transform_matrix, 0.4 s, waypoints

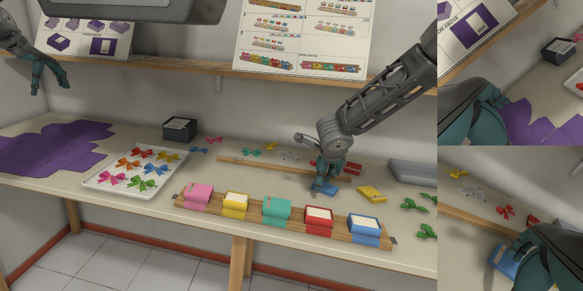R 277 -412 52, 1 2 -100, 97 -23 0, 64, tips 15 7 125, 24 86 126, 6 86 126, -10 40 66. L 145 475 248, 1 -1 -100, -100 2 -1, 96, tips 15 12 123, 21 -106 124, 4 -106 125, -13 -107 122. Base. Camera -491 -363 476, 85 32 -41, 37 -93 5
right matrix: 0.227 0.974 0.007 0.277 0.974 -0.227 0.022 -0.412 0.023 0.001 -1.000 0.052; gripper: 0.064; thumb: 0.015 0.007 0.125; index: 0.024 0.086 0.126; middle: 0.006 0.086 0.126; ring: -0.010 0.040 0.066
left matrix: -0.021 -1.000 0.010 0.145 -1.000 0.021 -0.006 0.475 0.006 -0.010 -1.000 0.248; gripper: 0.096; thumb: 0.015 0.012 0.123; index: 0.021 -0.106 0.124; middle: 0.004 -0.106 0.125; ring: -0.013 -0.107 0.122
base: 0.000 0.000 0.000

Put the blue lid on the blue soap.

right matrix: 0.311 0.950 0.001 0.320 0.950 -0.311 -0.002 -0.441 -0.002 0.002 -1.000 0.041; thumb: 0.015 0.007 0.124; index: 0.024 0.087 0.126; middle: 0.006 0.086 0.125; ring: -0.010 0.040 0.065
